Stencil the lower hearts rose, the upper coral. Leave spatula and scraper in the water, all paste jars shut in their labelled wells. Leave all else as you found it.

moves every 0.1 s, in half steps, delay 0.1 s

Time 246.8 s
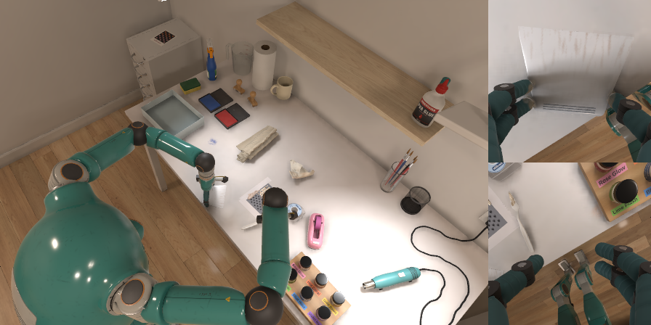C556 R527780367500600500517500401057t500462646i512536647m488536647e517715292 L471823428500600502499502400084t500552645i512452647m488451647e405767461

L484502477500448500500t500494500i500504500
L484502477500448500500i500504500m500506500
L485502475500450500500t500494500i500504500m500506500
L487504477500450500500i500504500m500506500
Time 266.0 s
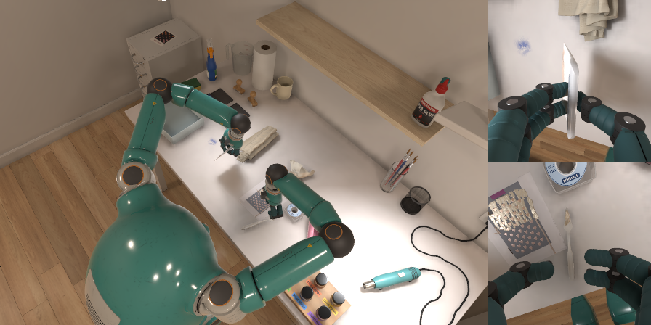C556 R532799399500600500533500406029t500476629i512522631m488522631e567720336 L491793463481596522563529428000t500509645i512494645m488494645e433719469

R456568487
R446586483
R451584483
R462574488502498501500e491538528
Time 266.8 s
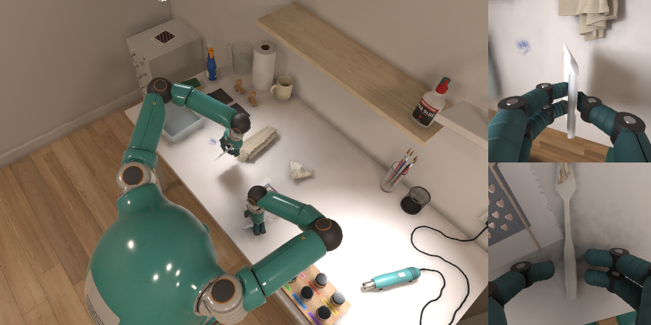C556 R518827395500600500534500406028t500477629i512522631m488522631e565734345 L491793463481596522563529428000t500509645i512494645m488494645e433719469

R500510500
hold
hold
hold
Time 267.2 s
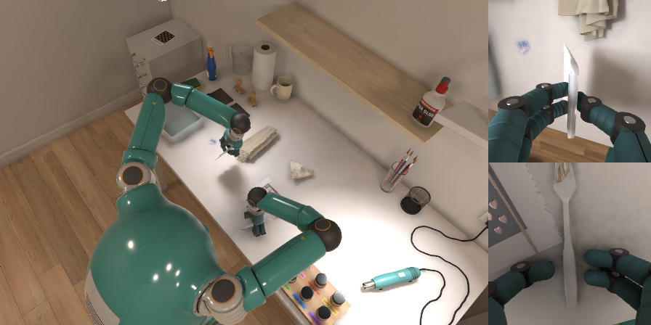C556 R518828395500600500534500406028t500477629i512522630m488522630e564736346 L491793463481596522563529428000t500509645i512494645m488494645e433719469

Rt500504500i500495500m500495500
R500502500
Lt500473483i500519490m500521489
Rt500503501i500496501m500496501
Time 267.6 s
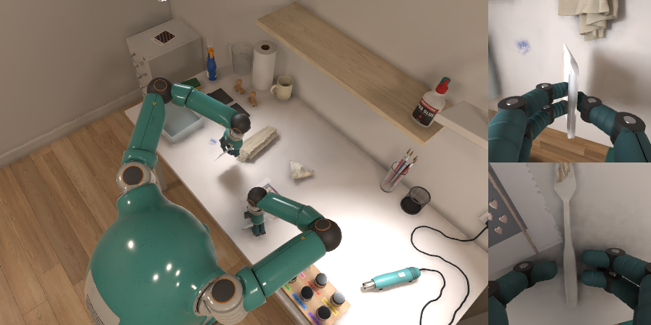C556 R518828395500600500534500406021t500480629i512518630m488518630e564736346 L491793463481596522563529428000t500509645i512494645m488494645e433719469

Ri500496501m500496501
Rt500503500i500496500m500496500
Rt500504500i500495500m500495500
Rt500504500i500495500m500495500
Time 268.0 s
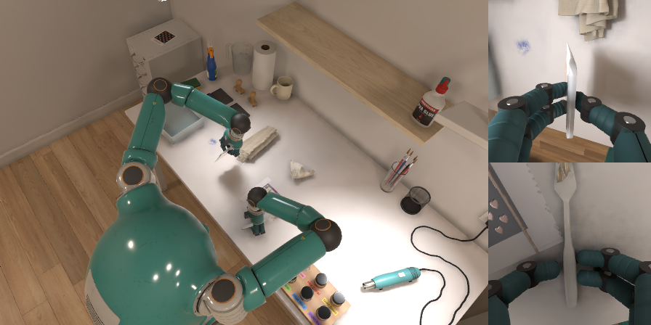C556 R518828395500600500534500406015t500483629i512514630m488514630e564736346 L491793463481596522563529428000t500509644i512493645m488494646e433719469

Rt500504500i500495500m500495500
Rt500499500i500500501m500500501
Rt500501499i500499499m500499499
Rt500503497i500498498m500498498
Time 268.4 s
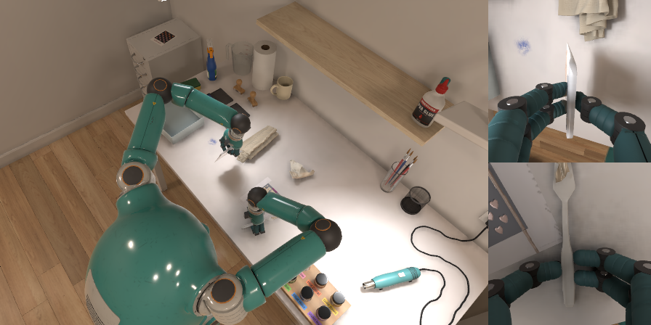C556 R518828395500600500534500406010t500484630i512511631m488511631e564736346 L491793463481596522563529428000t500509644i512493645m488494646e433719469

R500502500t500505497i500497498m500497498
Rt500504498
Rt500505499i500497499m500496499
Rt500504499
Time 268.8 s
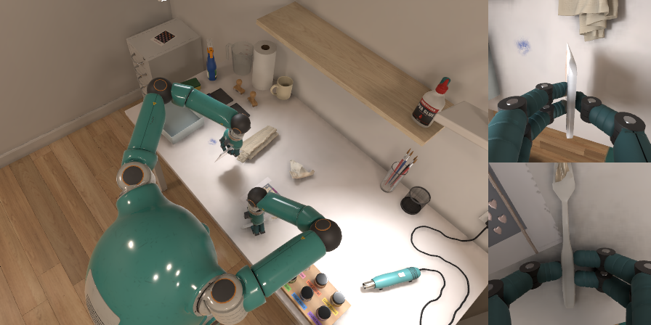C556 R518829395500600500534500406009t500485628i512511630m488511630e564736346 L491793463481596522563529428000t500509644i512493645m488494646e433719469

Ri500496499
Rt500504498
hold
hold
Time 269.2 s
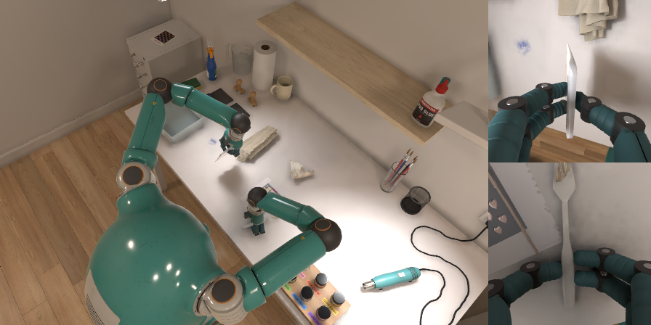C556 R518828395500600500534500406008t500485629i512511630m488511630e564736346 L491793463481596522563529428000t500509644i512493645m488494646e433719469

R500482500t500508496i500493497m500493497 L502470501t500475485i500519490m500520489
R500464500t500513492i500489494m500489494 L505440496498500499500t500476486i500518491m500519490
R500450500t500514492i500489494m500488494 L521428466496500495500t500477486i500517491
R500444500t500514492i500488494 L538436434491502492500t500477487m500518491
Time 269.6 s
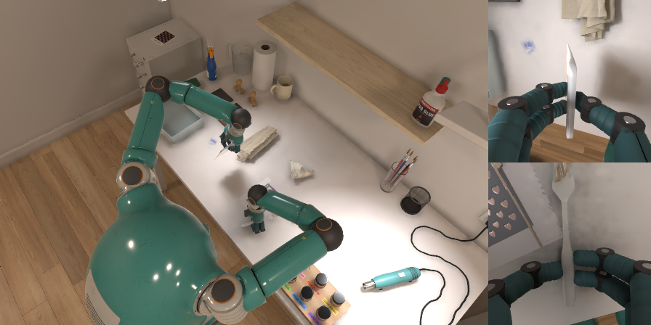C556 R518823395500600500534500406007t500486628i512510630m488510630e565734345 L492784462482596521564528428000t500509644i512493645m488494646e432716469

R500420500m500488493 L553450408488502489500t500478487i500516491e548472480
R505400496500502500500 L561468397487502491500e560474476
R525396481500514500500i500488493 L564474393485502490500i500516492m500517491
R548406462499528502500 L564476393486502488500t500478488
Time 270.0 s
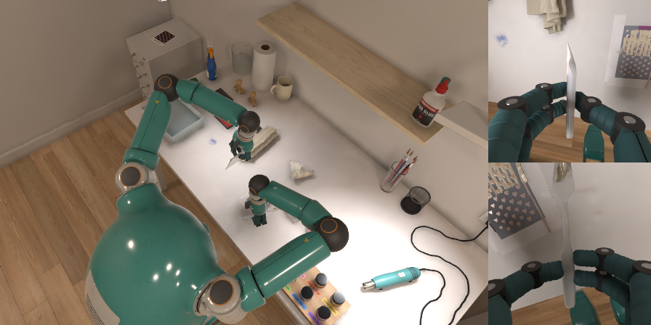C556 R519808395500600500534500406006t500487629i512510630m488510630e565723341 L503775445488598514564518425000t500509644i512493645m488494646e441711465

R570432444499542502500e522452404 L564476393486502488500
R588456432500552500500 L561478397486502488500t500479488
R594466426498556499500 L548482419488500489500
R594470424497556501500 L532488442492500494500
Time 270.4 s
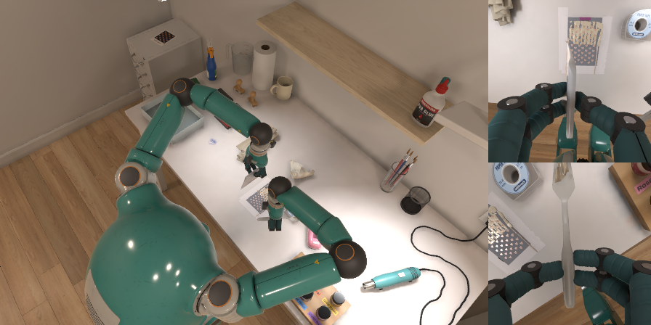C556 R533792384500600501505501400006t500487629i512510630m488510630e570713320 L517770421497600504564505423000t500509644i512493645m488494646e456708458

R593468425498556499500 L518494471495500497500
R594468426498556499500 L506498492
R592470430500554500500e487496402
R585472432500550500500e483496415
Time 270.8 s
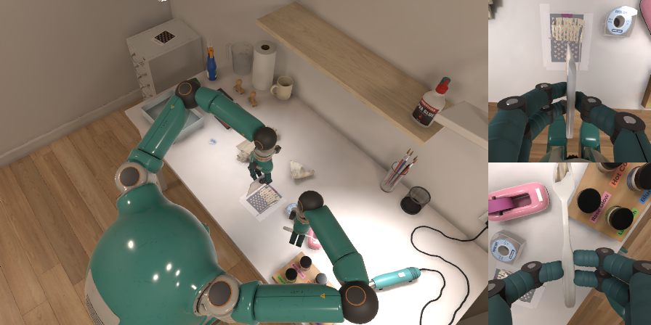C556 R554785367500600500463500407006t500487629i512510630m488510630e571713295 L521768413500600500564500423000t500509644i512493645m488494646e460708456

R568476447498540499500
R545484463498528499500
R522494481498514499500
R508498496
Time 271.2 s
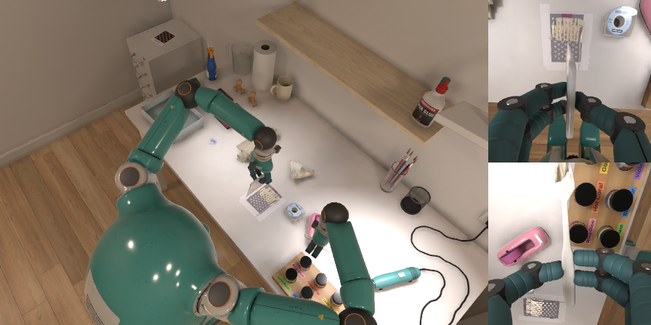C556 R569780355500600500436500424006t500487629i512510630m488510630e568712280 L521768413500600500564500423000t500509644i512493645m488494646e460708456

hold
hold
hold
B500501500
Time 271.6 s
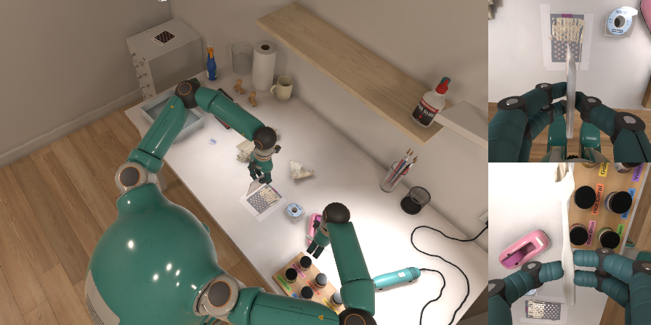C556 R570780355500600500435500424006t500487629i512510630m488510630e568713280 L521768413500600500564500423000t500509644i512493645m488494646e460708456

B499503500
B499506500
B499508500
B499510500
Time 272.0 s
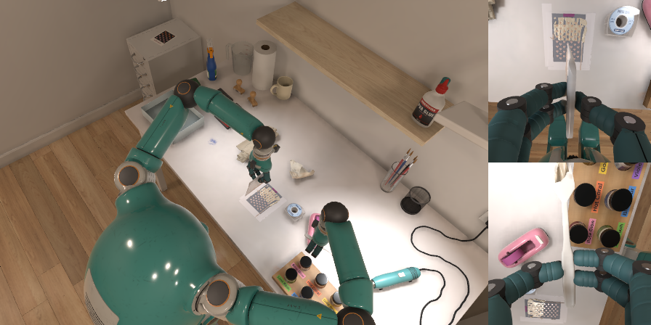C556 R568780356500600500435500424006t500487629i512510630m488510630e567713281 L520768414500600500564500423000t500509644i512493645m488494646e459708457

R500500500 B499513500
B498515500
B498517500
B498519500
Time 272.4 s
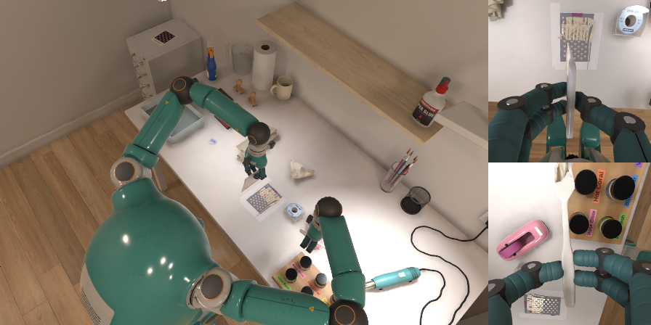C556 R564780360500600500435500424006t500487629i512510630m488510630e563713285 L516768419500600500564500423000t500509644i512493645m488494646e455708460

B498521500
B497522500
B497524500
L498500499 B497526500
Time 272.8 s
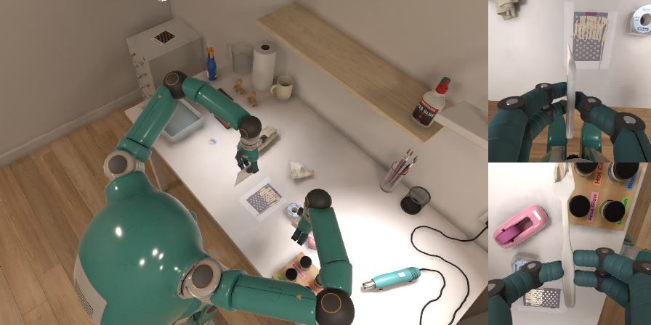C556 R557780367500600500435500424006t500487629i512510630m488510630e557713291 L509768425500600500564500423000t500509644i512493645m488494646e449708466

B497528500
B496530500
B496532500
B496533500
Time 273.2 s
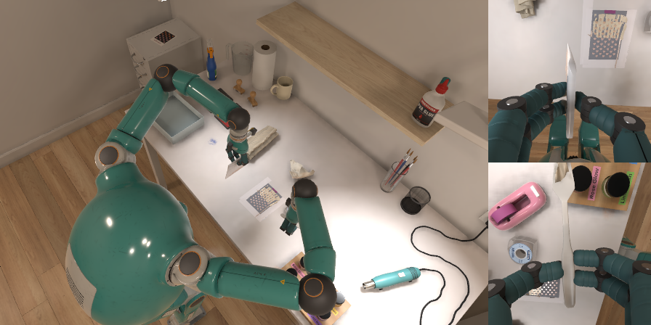C556 R548780375500600500435500424006t500487629i512510630m488510630e548713299 L500768434500600500564500423000t500509644i512493645m488494646e440708475

B496534500
B496535500
B496536500
B496537500
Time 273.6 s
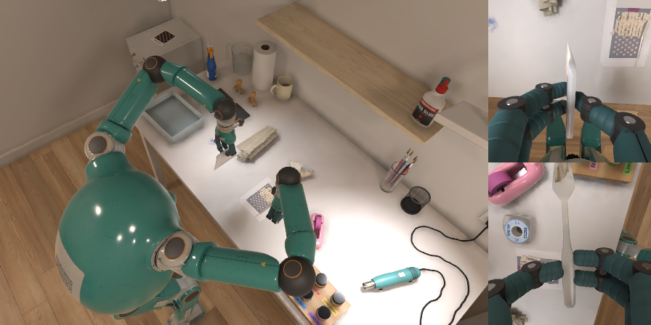C556 R537780386500600500435500424006t500487629i512510630m488510630e537713309 L489768444500600500564500423000t500509644i512493645m488494646e429708485

B496538500
Rt500513493i500487492m500487492 B495539500
B495539500
B495539500
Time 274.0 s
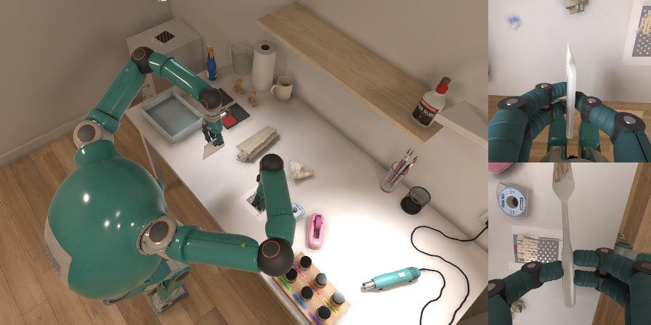C556 R526780396500600500435500424006t500487629i512510630m488510630e525713321 L478768454500600500564500423000t500509644i512493645m488494646e417708497

B496540500
B496540500
B495540500
B495540500
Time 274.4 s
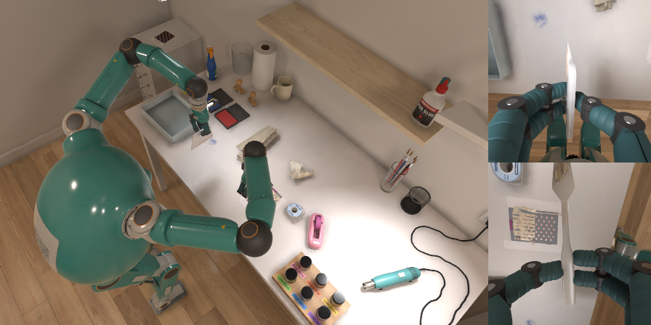C556 R512780410500600500435500424006t500486629i512510630m488510630e512713333 L464768468500600500564500423000t500509644i512493645m488494646e404708509

B495540500
B495540500
B496539500
B496538500
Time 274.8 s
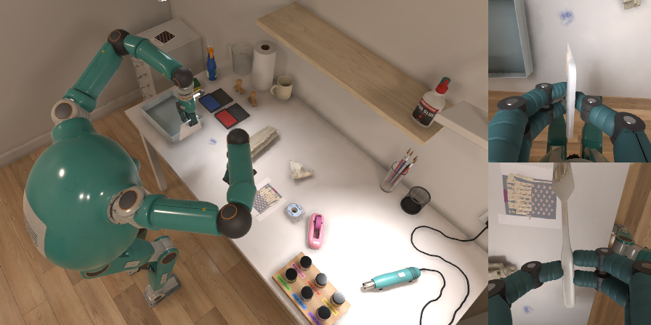C556 R499780422500600500435500424006t500486629i512510630m488510630e499713345 L451768480500600500564500423000t500509644i512493645m488494646e391708521

B496538500
B495537500
B495536500
B496535500
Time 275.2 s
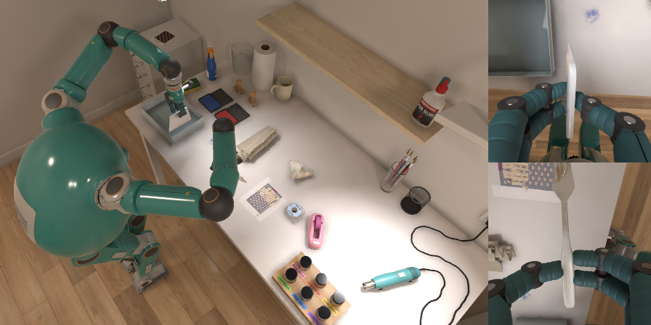C556 R487779433500600500435500424006t500486629i512510630m488510630e487713357 L439768492500600500564500423000t500509644i512493645m488494646e379708533

B497533500
B496532500
B496531500
B497529500
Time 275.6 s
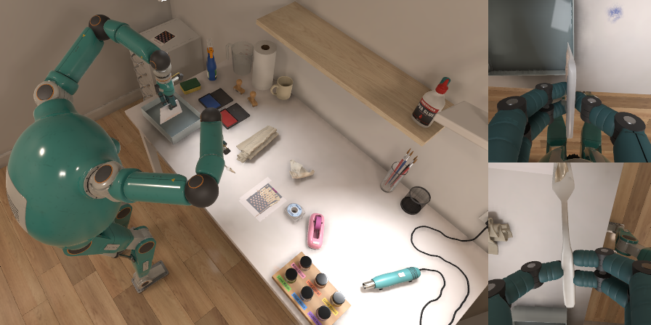C556 R477780443500600500435500424006t500486629i512510630m488510630e477713367 L428768502500600500564500423000t500509644i512493645m488494646e369708543

B497527500
B497526500
B497524500
B497522500
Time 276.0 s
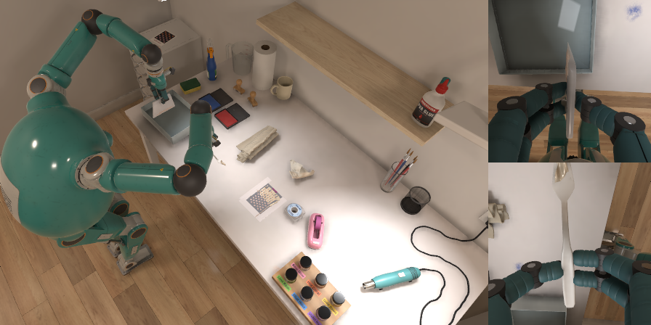C556 R468780451500600500435500424006t500486629i512510630m488510630e468713376 L420768510500600500564500423000t500509644i512493645m488494646e360708551

B498520500
B498518500
B498516500
B498514500
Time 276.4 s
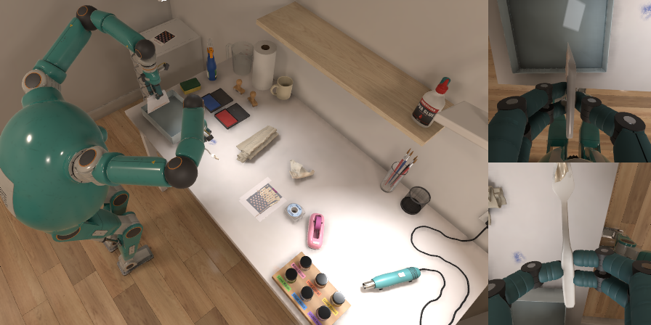C556 R462780457500600500435500424006t500486629i512510630m488510630e461713382 L413768516500600500564500423000t500509644i512493645m488494646e353708558

B499512500
B499509500
Li500515493m500517492 B499507500
B499505500
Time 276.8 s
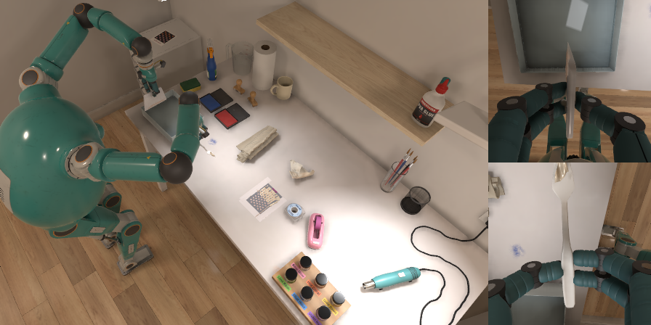C556 R458779461500600500435500424006t500486629i512510630m488510630e457713385 L410768519500600500564500423000t500509644i512493645m488494646e349708561

hold
hold
hold
L515520510486498488500
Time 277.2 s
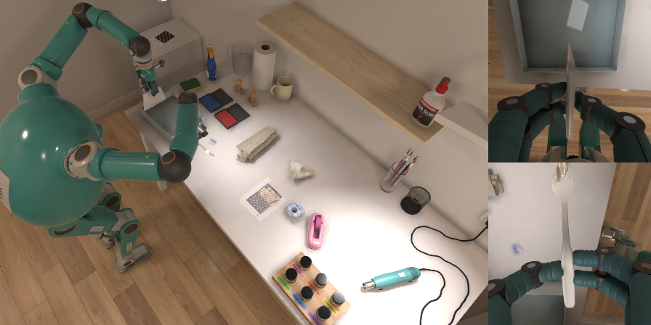C556 R458779461500600500435500424006t500486629i512510630m488510630e456713386 L409768520500600500564500423000t500509644i512493645m488493646e348708562

L529544522471498475500
L543568532456496462500
L554584537445494453500
L558590540440494449500
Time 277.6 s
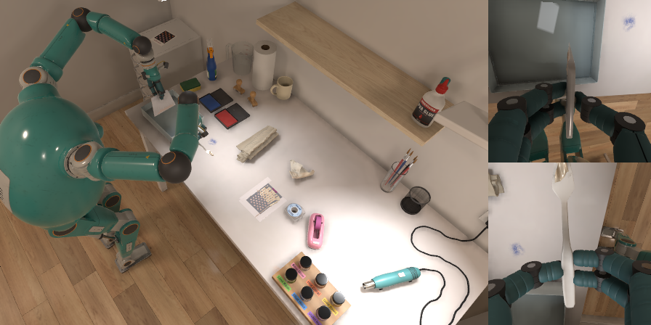C556 R458779461500600500435500424006t500486629i512510630m488510630e456713386 L415777523517597481563475427000t500509644i512493645m488493646e341719570

L558588540443494449500
L546578532458494459500e457608517
L531566522470496472500e478584504
L518554510484498484500
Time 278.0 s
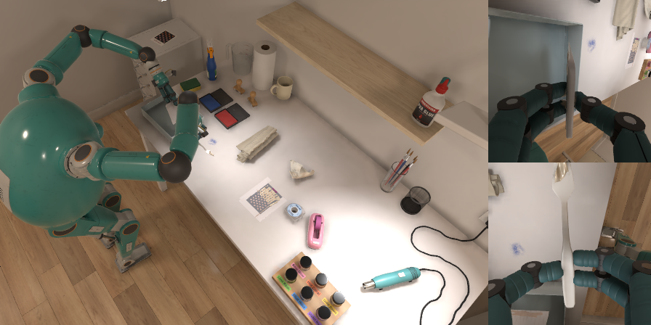C556 R458779461500600500435500424006t500486629i512510630m488510630e456713386 L429796531549569447547428449000t500509644i512493645m488493646e328744578

L506552502493498493500
L503548499
L501548498
L501544498
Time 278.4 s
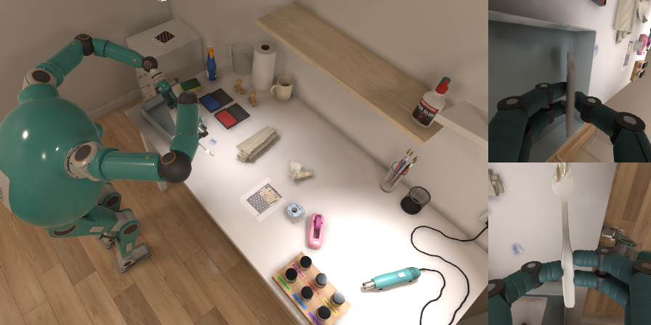C556 R458779461500600500435500424006t500486629i512510630m488510630e456713386 L430807532553564444544423454000t500509644i512493645m488493646e327755577

L499540497
L499524497
L500510500
hold
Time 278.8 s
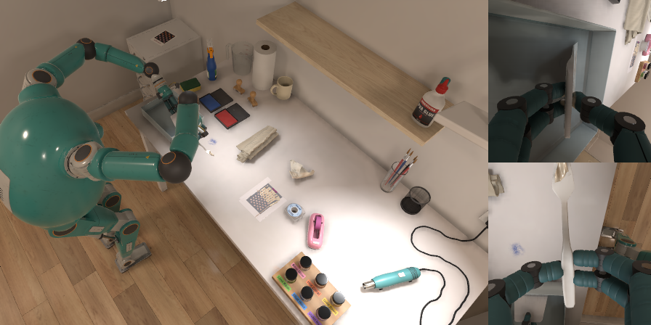C556 R458779461500600500435500424006t500486629i512510630m488510630e456713386 L430814531553564444544423454000t500508644i512493645m488493647e328760576

hold
Lt500484491i500512494m500514493
Lt500494497i500504498m500505498
Lt500501500i500499500m500499500
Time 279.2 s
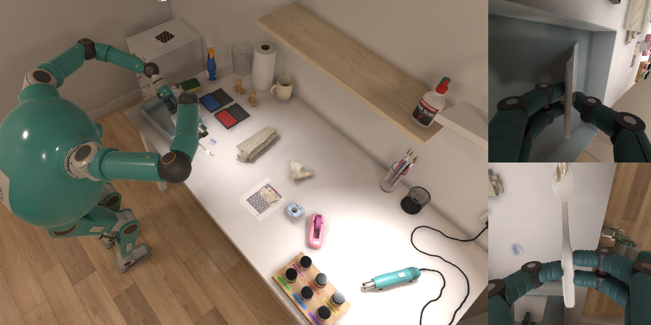C556 R458779461500600500435500424006t500486629i512510630m488510630e456713386 L431814532553564444544423454000t500508644i512492645m488493647e328760576

Lt500502500i500498500m500498500
Lt500503500i500497500m500497500
Lt500504500i500496500m500496500
Lt500511501i500490501m500488500
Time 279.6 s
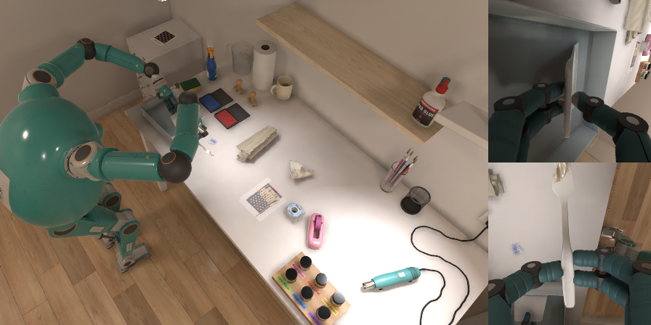C556 R458779461500600500435500424006t500486629i512510630m488510630e456713386 L431814532553564444544423454005t500512644i512489646m488490647e328760576

Lt500509501m500490500
hold
Li500497500
L499500502
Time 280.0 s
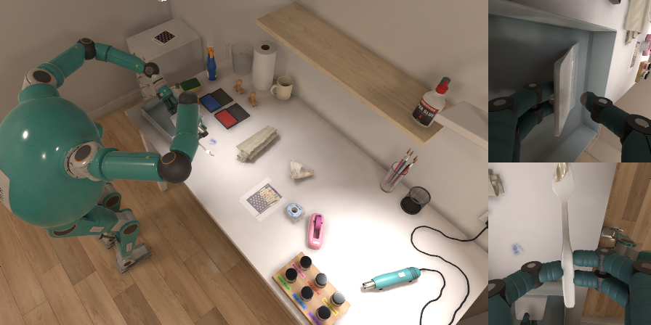C556 R458779461500600500435500424006t500486629i512510630m488510630e456713386 L431814532553564444544423454024t500521645i512480647m488480647e328760576

L492500509t500501501i500499500
L482500519
L477502523t500501500
R498500503 L478498521
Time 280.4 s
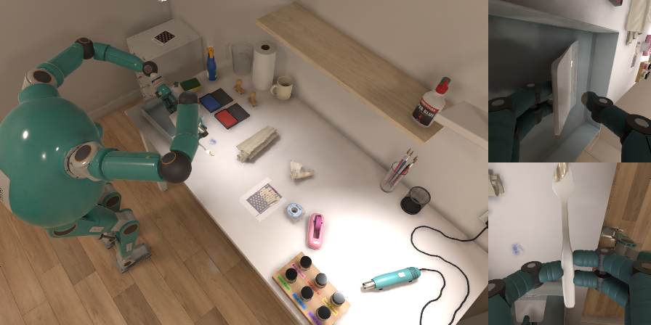C556 R458779461500600500435500424006t500486629i512510630m488510630e456713386 L428814534553564444544423454026t500522646i512479647m488479647e326760577

R486504524503502502500 L485476514
R470506550504502505500 L494450508
R452510576507504507500 L495428507
R442514596509504508500e513494584 L492416509502500501500
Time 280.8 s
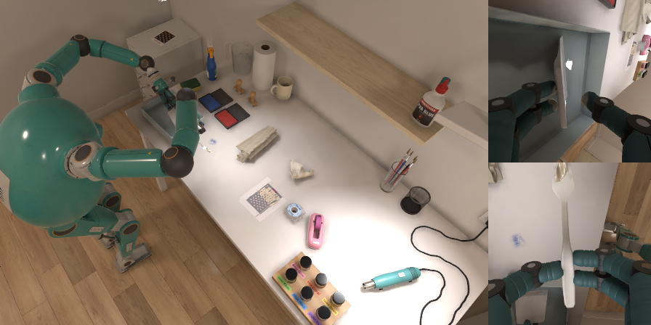C556 R453780469498600502434500425006t500486629i512510630m488510630e457712391 L425807537553564444544423454026t500522645i512479647m488479647e322757578

R436514604509504511500e509494593 L470418518505500506500
R434512607512506511500 L447424531509502508500
R434514607512506511500 L423434544513502513500
R435514606510504510500 L407442550516500516500
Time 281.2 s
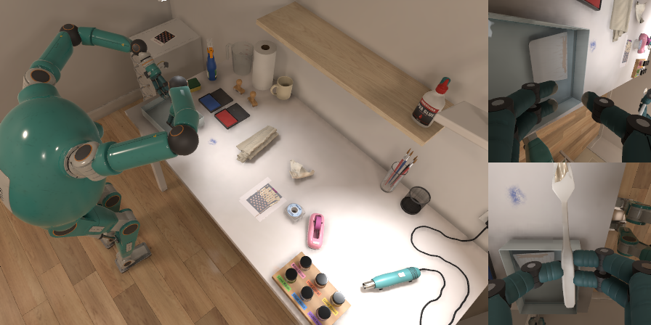C556 R438783492490599510431500427006t500486629i512510630m488510630e460712411 L417790542550569448547428450026t500522645i512479647m488479647e315745580

R435514606512504511500 L402444554518500517500e421434494
R433516604512506511500e483516592 L401444556518500517500
R437520600510506510500e475514592 L404444555516502519500
R440526595509504508500 L409448551516502519500
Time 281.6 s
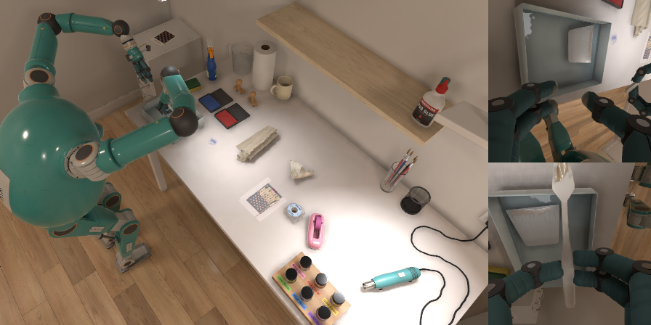C556 R425787512484597516429500430006t500486629i512510630m488510630e457716432 L398779553542580457555439442026t500522645i512479647m488479647e299731579

R448544576505502506500 L428460541514500515500
R455558559505502503500 L449472528510500510500
R461566546 L474484514
R466568539 L492494504
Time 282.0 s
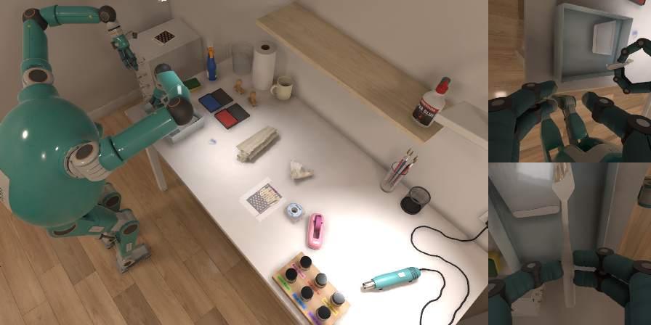C556 R412797530480596521427500431006t500486629i512510630m488510630e452722449 L380770562533588466561452436026t500522645i512479647m488479647e288724575

R474564531
R482558519
R492552509
R496550502
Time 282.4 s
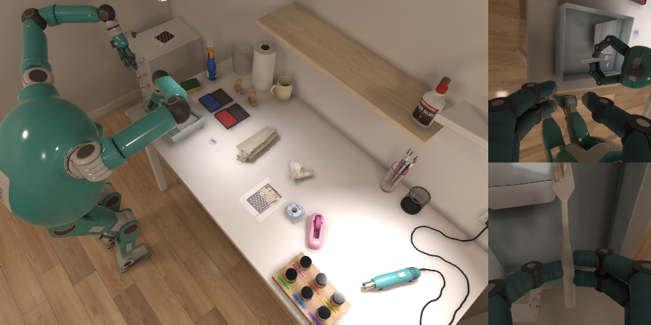C556 R407811536480596521428500431006t500486629i512510630m488510630e448730458 L380769562533588466560452436026t500522645i512479647m488479647e287724575

R500546500
R500542500
R500524500
R500508500
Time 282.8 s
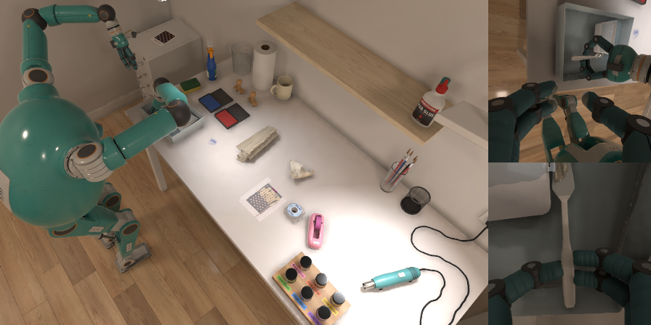C556 R407820536480596521428500431006t500486629i512510630m488510630e447736460 L380769562533588466560452436026t500522645i512479647m488479647e287724575

hold
hold
hold
hold
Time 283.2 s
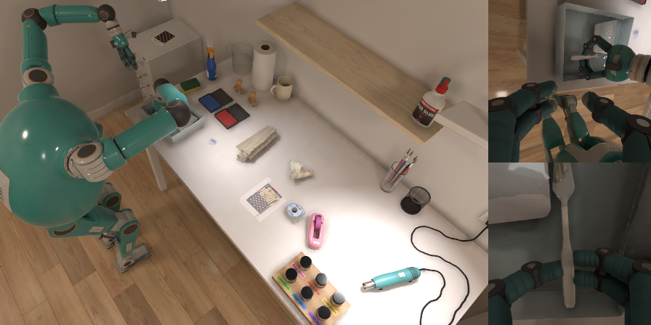C556 R407821536480596521427500431006t500486629i512510630m488510630e447737460 L380769562533588465560452436026t500522645i512479647m488479647e287724575

hold
hold
Rt500512494m500488493
Rt500506497i500494497m500494497
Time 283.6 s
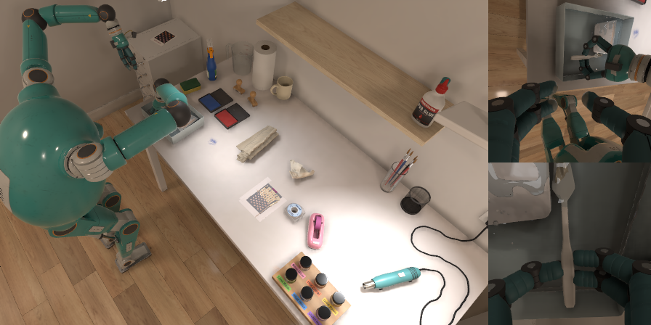C556 R407821536480596521427500431006t500486629i512510630m488510630e447737460 L380770562533588465560452436026t500522645i512479647m488479647e287724575

Rt500500499i500500501m500499500
Rt500499500i500502500m500502500
Rt500498500i500503500m500503500
Rt500497499i500504499m500504499
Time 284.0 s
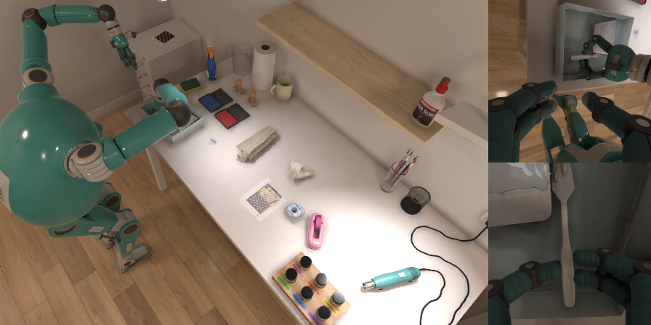C556 R407821536480596521427500431010t500484630i512511631m488511631e447737460 L380770562533588465560452436026t500522645i512479647m488479647e287724575

Rt500492499i500509499m500510499
Rt500494500i500508500m500508500
Rt500497500
hold
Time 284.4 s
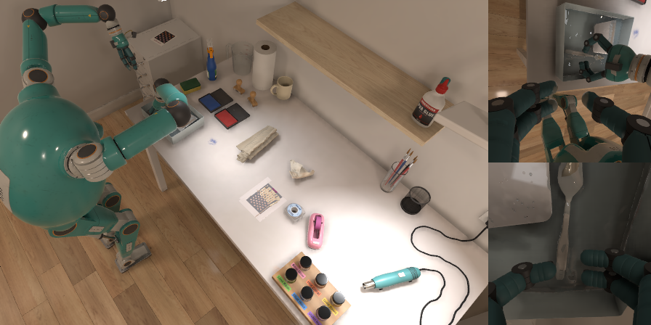C556 R407820536480596521427500431025t500478629i512519630m488520630e447737460 L380770562533588465560452436026t500522645i512479647m488479647e287724575

hold
R500490500
R500474500
R500460500e501470496
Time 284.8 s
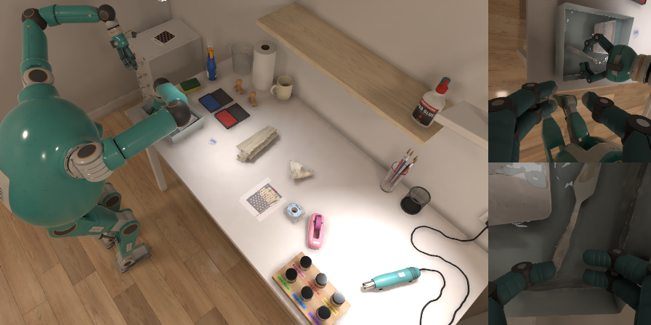C556 R407819536480596521427500431026t500478629i512521630m488520630e447736460 L380770562533588465560452436026t500522645i512479647m488479647e287724575

R501456498
R500440500
R500420500
R502402494
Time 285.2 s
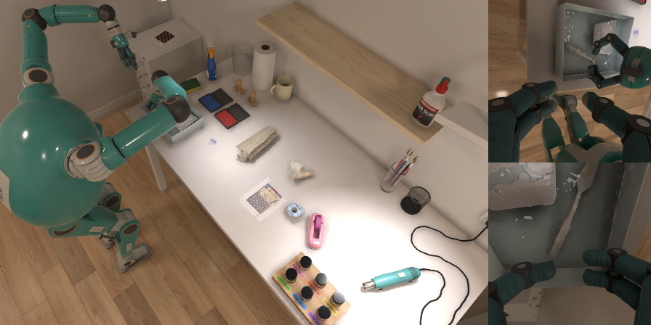C556 R407809536480596521427500431026t500478629i512521630m488520630e447730458 L380770562533588465560452436026t500522645i512479647m488479647e287724575

R504396481
R511402459
R520420436
R521440434
